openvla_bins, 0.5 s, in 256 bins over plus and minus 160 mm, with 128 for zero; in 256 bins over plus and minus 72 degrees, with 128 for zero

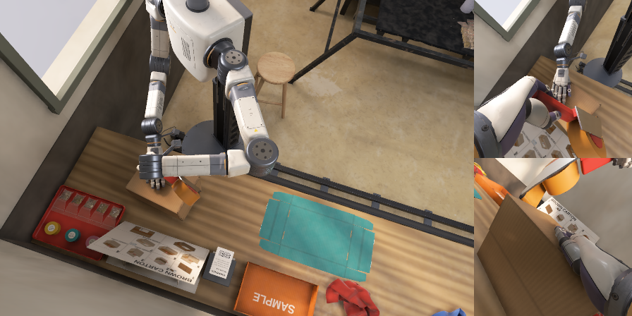R -338 76 1359, 2 77 64, 15 63 -76, 27, tips 50 105 75, 26 143 98, 4 153 103, -18 144 99, -39 122 85. L -268 45 1082, 21 45 87, 69 56 -46, 17, tips 14 -28 124, 20 -59 125, 3 -62 126, -12 -52 120, -27 -56 109. Base. Camera 2241, 6 -38 -92

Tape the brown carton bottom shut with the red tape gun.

128 128 128 128 128 128 68 128 128 128 128 128 127 128 129 127 128 128 127 128 128 128 93 118 143 119 145 121 4 128 128 128 128 130 126 128 128 128 128 130 127 128 128 128 128 128 128
